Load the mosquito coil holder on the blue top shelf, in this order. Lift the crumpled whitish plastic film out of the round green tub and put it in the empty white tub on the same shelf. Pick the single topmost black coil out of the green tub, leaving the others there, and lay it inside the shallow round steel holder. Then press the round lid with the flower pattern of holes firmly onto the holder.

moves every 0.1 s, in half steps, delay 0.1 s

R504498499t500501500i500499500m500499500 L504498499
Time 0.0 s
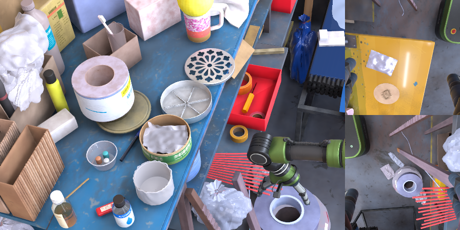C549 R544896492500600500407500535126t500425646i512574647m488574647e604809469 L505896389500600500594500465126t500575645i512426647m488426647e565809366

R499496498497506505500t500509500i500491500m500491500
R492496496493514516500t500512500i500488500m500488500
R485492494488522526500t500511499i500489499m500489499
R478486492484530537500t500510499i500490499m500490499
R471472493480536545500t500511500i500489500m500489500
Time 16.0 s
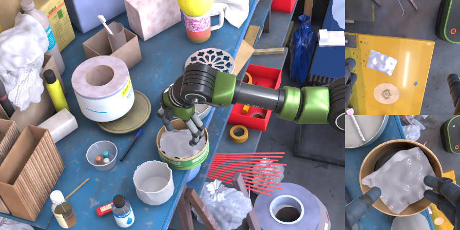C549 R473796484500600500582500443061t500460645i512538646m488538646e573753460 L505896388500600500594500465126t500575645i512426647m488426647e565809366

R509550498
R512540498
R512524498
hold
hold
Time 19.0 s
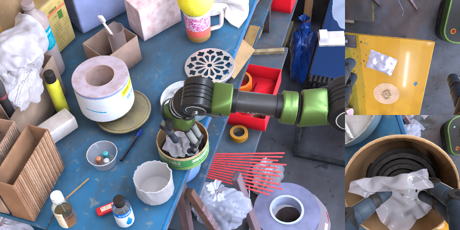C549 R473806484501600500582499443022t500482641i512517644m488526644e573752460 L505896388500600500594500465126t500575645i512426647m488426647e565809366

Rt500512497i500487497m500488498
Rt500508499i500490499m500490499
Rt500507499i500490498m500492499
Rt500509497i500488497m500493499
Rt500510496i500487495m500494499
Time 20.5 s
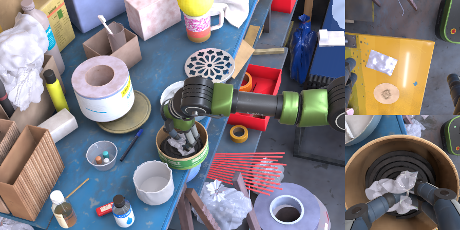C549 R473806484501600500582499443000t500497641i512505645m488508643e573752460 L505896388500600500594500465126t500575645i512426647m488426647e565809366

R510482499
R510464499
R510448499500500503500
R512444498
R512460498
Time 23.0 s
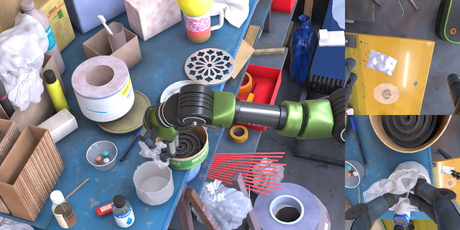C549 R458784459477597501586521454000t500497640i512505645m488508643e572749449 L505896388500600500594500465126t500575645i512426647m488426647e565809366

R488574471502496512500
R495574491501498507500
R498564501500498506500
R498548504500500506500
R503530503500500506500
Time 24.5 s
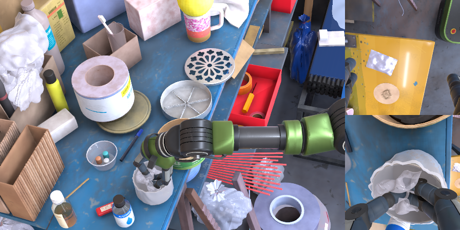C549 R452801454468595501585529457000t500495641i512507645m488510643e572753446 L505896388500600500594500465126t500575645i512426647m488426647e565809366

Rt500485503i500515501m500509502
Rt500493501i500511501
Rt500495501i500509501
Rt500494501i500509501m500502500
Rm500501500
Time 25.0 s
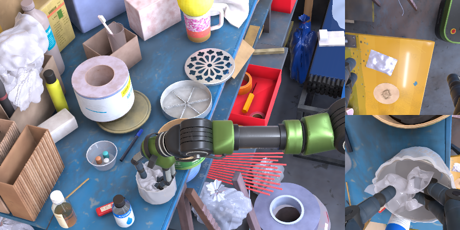C549 R452800454469595501585529457021t500482644i512519646m488520646e572753446 L505896388500600500594500465126t500575645i512426647m488426647e565809366

Rt500492502i500509502
hold
Rt500490503
hold
Rt500489503
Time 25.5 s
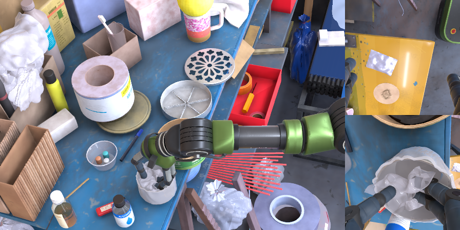C549 R452800454469595501585529457021t500482644i512520647m488521646e572753446 L505896388500600500594500465126t500575645i512426647m488426647e565809366

R508492501t500488503m500501501
R508470501i500509501
R511446507500500500500t500488502
R521422519500502497500i500508501
R536420540498506491500
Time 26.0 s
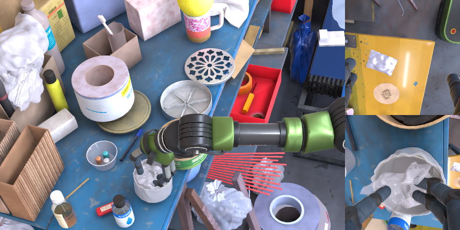C549 R452795454469595501585528457034t500472647i512526647m488521647e572752446 L505896388500600500594500465126t500575645i512426647m488426647e565809366

R558444572499512483500t500505498i500498499m500497499
R574474597496514477500t500515496i500490497m500492497
R583496611497516471500t500504499i500496499m500500499
R582502614496516470500t500503499i500497499m500497499
R579502606496516470500t500499501i500499501m500504501
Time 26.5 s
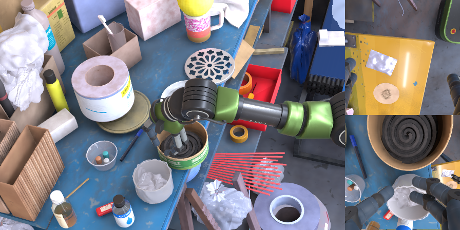C549 R464787471482598502584516449025t500478645i512522646m488518645e573756452 L505896388500600500594500465126t500575645i512426647m488426647e565809366

R571502594497514474500
R560502575498512478500
R546500555497510484500
R530500532
hold
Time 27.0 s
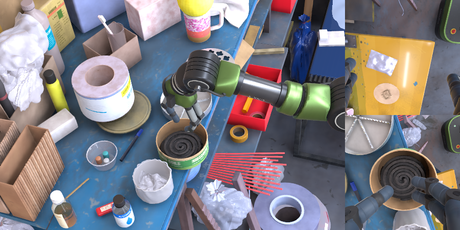C549 R476788488499600500581501441026t500478645i512521647m488520646e574754462 L505896388500600500594500465126t500575645i512426647m488426647e565809366

hold
hold
hold
hold
hold
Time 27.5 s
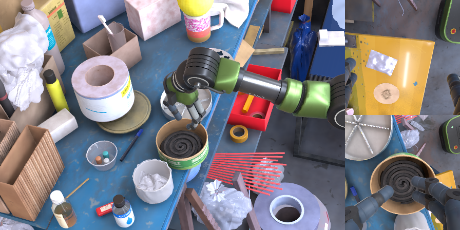C549 R477788489500600500580500440026t500478645i512521647m488520646e574754463 L505896388500600500594500465126t500575645i512426647m488426647e565809366

R504498499
hold
hold
hold
hold
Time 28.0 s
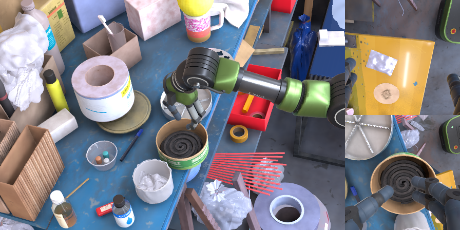C549 R476788489500600500580500440026t500478645i512521647m488520646e574753463 L505896388500600500594500465126t500575645i512426647m488426647e565809366

R501514489500498500500t500497500i500503500m500503500
R495534478501496502500
R489554468501494502500
R485566463501494502500
R488568471
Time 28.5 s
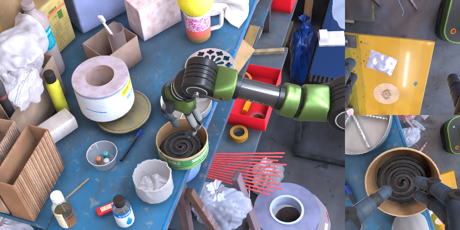C549 R474794486500600500582500442031t500475646i512524647m488523646e574754462 L505896388500600500594500465126t500575645i512426647m488426647e565809366

R496562480
R502550490
R506536495
R509520498
R510508499
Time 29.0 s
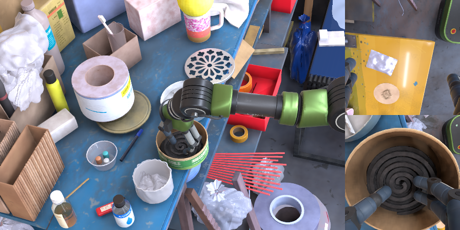C549 R472805483500600500582500443031t500475645i512524647m488523646e573752459 L505896388500600500594500465126t500575645i512426647m488426647e565809366

hold
hold
Rt500499500 L503498500
hold
Rt500504500i500496500m500496500
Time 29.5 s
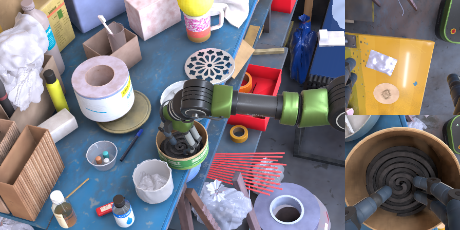C549 R472806483499600501582501443030t500476645i512523646m488523646e573751459 L505896388500600500594500465126t500575645i512426647m488426647e565809366

hold
Rt500504500i500496500m500496500
Rt500504500i500495500m500495500
Rt500504500i500495500
Rt500499500i500495500m500495500
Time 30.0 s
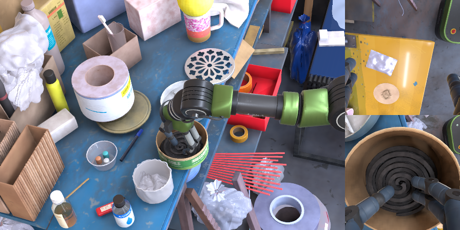C549 R472806482499600500582501443024t500479646i512521647m488520647e573751459 L505896388500600500594500465126t500575645i512426647m488426647e565809366

Rt500502499i500498499m500498499
Rt500504499i500497499m500497499
hold
hold
Rt500504499
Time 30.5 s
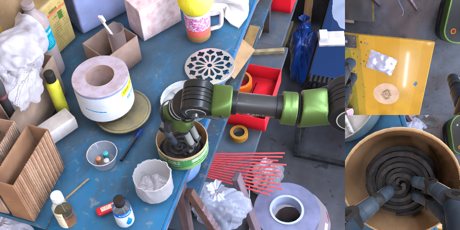C549 R472806483499600500582501443024t500479646i512520647m488520647e573751459 L505896388500600500594500465126t500575645i512426647m488426647e565809366

hold
hold
R511494501
R511482501
R511464501
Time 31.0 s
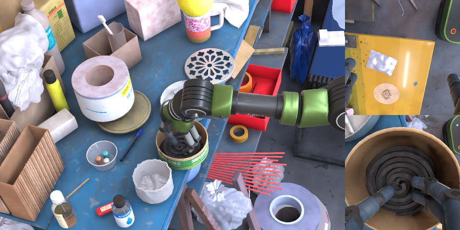C549 R472805483499600500582501443024t500479646i512520647m488520647e573751459 L505896388500600500594500465126t500575645i512426647m488426647e565809366

R513446503
R516432513
R517430527501504502500
R519446557501508504500
R521470584502512509500
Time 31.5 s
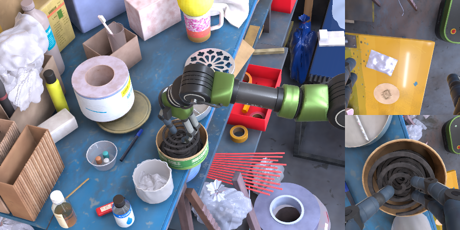C549 R472794485499600501582501442024t500479646i512520647m488520647e573750460 L505896388500600500594500465126t500575645i512426647m488426647e565809366

R522490607503514510500
R521500613505516512500
R520502611505516512500
R518500605503516513500
R516500591503514510500
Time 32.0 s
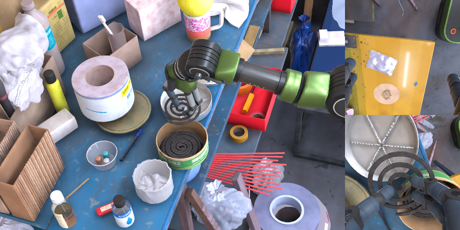C549 R475792507492600503575509434024t500479646i512520647m488520647e575753470 L505896389500600500594500465126t500575645i512426647m488426647e565809366

R516498578502512509500
R515498561504508507500
R513498547502506506500
R512500527
R510498512
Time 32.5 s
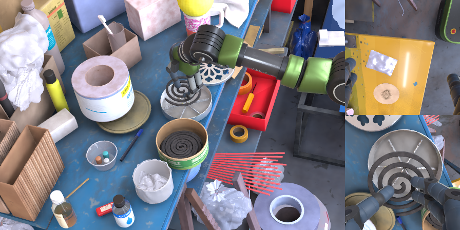C549 R476793522487599506569513429024t500479646i512520647m488520647e577749477 L505896389500600500594500465126t500575645i512426647m488426647e565809366

hold
hold
hold
hold
hold
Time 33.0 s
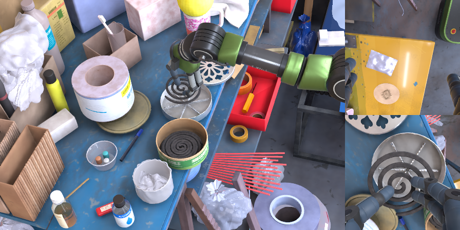C549 R476793524486599506569514429024t500479646i512520647m488520647e578748478 L505896389500600500594500465126t500575645i512426647m488426647e565809366

R512520495
R515540496
R516558494499502498500
R515560496
R513550497
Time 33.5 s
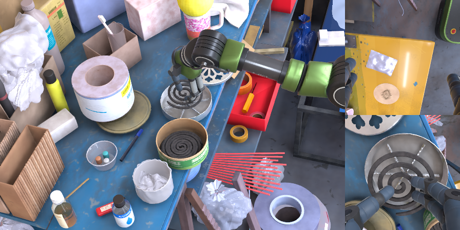C549 R477799523487599505569513429024t500479646i512520647m488520647e578753478 L505896389500600500594500465126t500575645i512426647m488426647e565809366

R513540497500500497500
R510520497
hold
hold
R512500495
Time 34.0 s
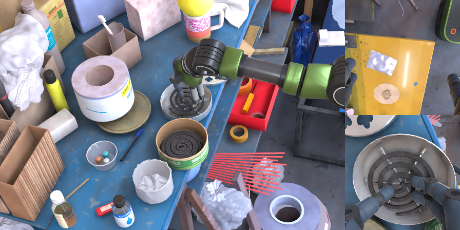C549 R477806523488599505569512428024t500479646i512520647m488520647e578753478 L505896389500600500594500465126t500575645i512426647m488426647e565809366

hold
R510500497
hold
hold
hold
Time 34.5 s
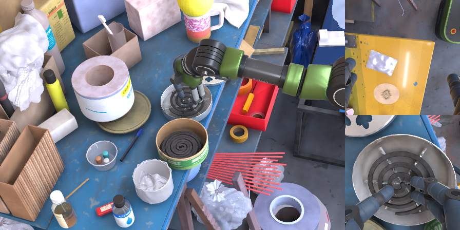C549 R477806523488599505569512428024t500479646i512520647m488520647e578754478 L505896389500600500594500465126t500575645i512426647m488426647e565809366

Rm500498499
Rt500501499i500499499m500500499
Rt500499500i500501500m500502500
Rt500498500i500502500m500502500
Rt500498500
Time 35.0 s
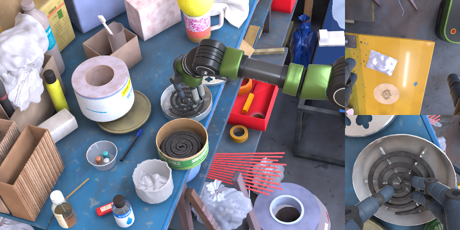C549 R477806523488599505569512428025t500479646i512520647m488520646e578754478 L505896389500600500594500465126t500575645i512426647m488426647e565809366

hold
hold
hold
hold
R512480495t500496500i500504500m500504500
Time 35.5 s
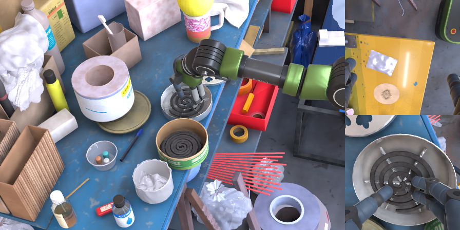C549 R477806523488599505569512428028t500477646i512522647m488522647e578754478 L505896389500600500594500465126t500575645i512426647m488426647e565809366

R514464498497502500500t500488500i500513500m500513500
R524450514496508501500t500480500i500520500m500520500
R536448537491514505500t500475500i500525500m500525500
R553466563488524507500t500474500i500527500m500527500
R563486585485532513500t500478499i500522499m500522499
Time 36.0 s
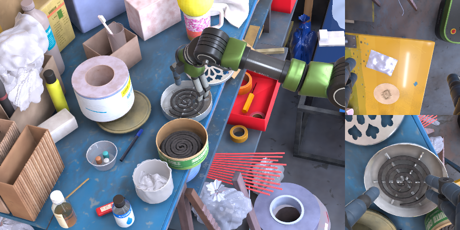C549 R480799527487599503565511425075t500453646i512545647m488545647e579756479 L505896388500600500594500465126t500575645i512426647m488426647e565809366

R569504598483538514500t500487499m500514499
R568510602482540515500
R564510598483538514500t500498500
R558508587485536513500
R548506570489530512500
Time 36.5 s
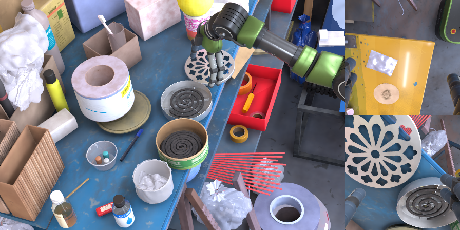C549 R492799547477597496542506409109t500436645i512562646m488563646e586764490 L505896389500600500594500465126t500575645i512426647m488426647e565809366

R537504553492524509500
R526502531
R514500514
hold
hold
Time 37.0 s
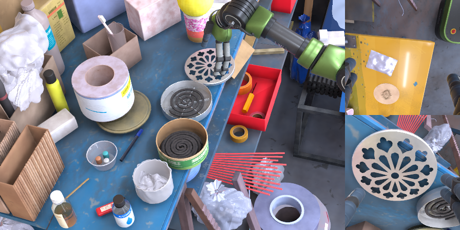C549 R498801557472596494529503404110t500436645i512562646m488563646e590766496 L505896389500600500594500465126t500575645i512426647m488426647e565809366

R505496496500500500500
hold
Rt500498500i500503500m500502500
Rt500488497i500513497m500513497
Rt500474491i500527491m500526491
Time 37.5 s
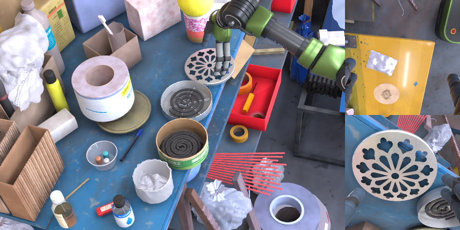C549 R498800557472596494529503404113t500434645i512564646m488564646e590766496 L505896389500600500594500465126t500575645i512426647m488426647e565809366

Rt500468484i500529487m500529487
Rt500474485i500527485m500527485
Rt500485489
Rt500494495i500508494m500508494
hold
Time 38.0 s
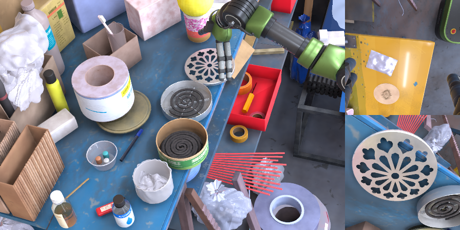C549 R498800557472596494529503404126t500398628i512601630m488601630e590766496 L505896389500600500594500465126t500575645i512426647m488426647e565809366

hold
R503516503498502501500t500506504i500494503m500495503
R502532512498504501500
R502550514i500494504m500494504
R503554510t500502501i500499500m500498501
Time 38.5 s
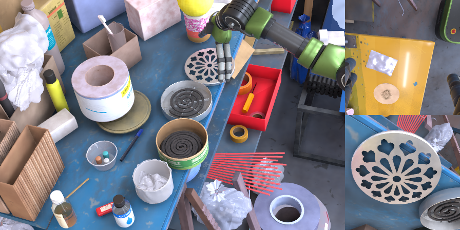C549 R497804558471596494528502404126t500402630i512595633m488597632e590765497 L505896389500600500594500465126t500575645i512426647m488426647e565809366

R504548505500502500500t500505503i500496503m500496503
R506536500t500503502i500498501m500497501
R506520498t500506504i500495503m500496503
Rt500500501i500500499m500499500
Rt500499499i500501499
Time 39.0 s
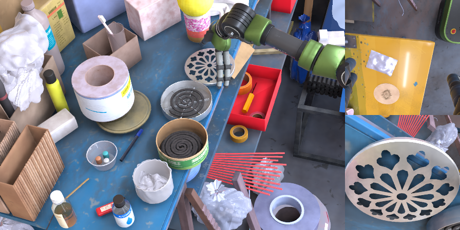C549 R497813560472596494527502404126t500408634i512591635m488593635e590763497 L505896389500600500594500465126t500575645i512426647m488426647e565809366

hold
R506498495t500499499
hold
hold
hold
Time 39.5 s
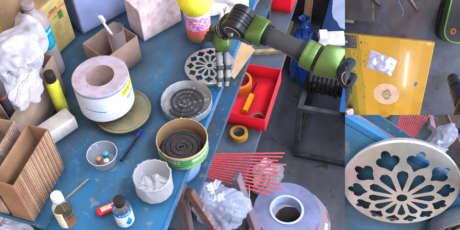C549 R497813560472596494527502404126t500406633i512593634m488593634e590763497 L505896389500600500594500465126t500575645i512426647m488426647e565809366

R506496492
R505496491
hold
hold
R506496495
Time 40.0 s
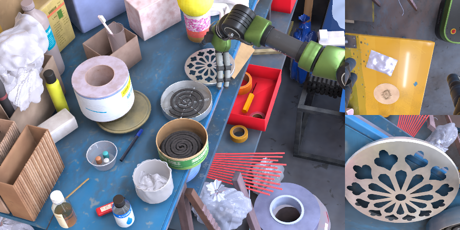C549 R497813559471596494527502404126t500406633i512593634m488593634e590764497 L505896389500600500594500465126t500575645i512426647m488426647e565809366

hold
hold
Rt500505503i500494504m500494504
hold
Rt500505504i500495504m500495504
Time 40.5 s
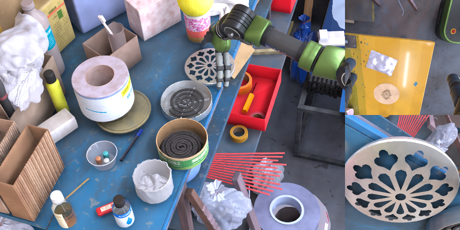C549 R497813559472596494527502404126t500408634i512590636m488590636e590764497 L505896389500600500594500465126t500575645i512426647m488426647e565809366

Rt500503503i500496503m500496503
Rt500503503i500496503m500496503
Rt500505503i500496503m500495503
Rt500506504i500496503m500496503
Rt500503502i500495503m500496503
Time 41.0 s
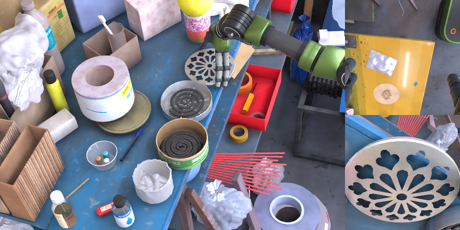C549 R497813559471596494527502404126t500414639i512584641m488584641e590764497 L505896389500600500594500465126t500575645i512426647m488426647e565809366

Ri500498501m500499501
Rt500509504i500493503m500493503
Rt500517507i500487505m500488505
Rt500520508i500484506m500485506
Rt500519507
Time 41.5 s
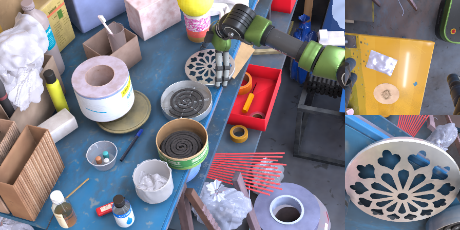C549 R497812559471596494527502404126t500417641i512582642m488583642e590764497 L505896389500600500594500465126t500575645i512426647m488426647e565809366

Rt500520507i500484506m500483506
hold
hold
hold
R506488495
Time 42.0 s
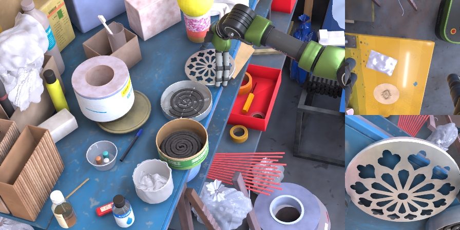C549 R497812559471596494527502404126t500417640i512582642m488582642e590764497 L505896389500600500594500465126t500575645i512426647m488426647e565809366

R506474495
R506454495
R502440490
R493444470500496500500
R479456444500492500500
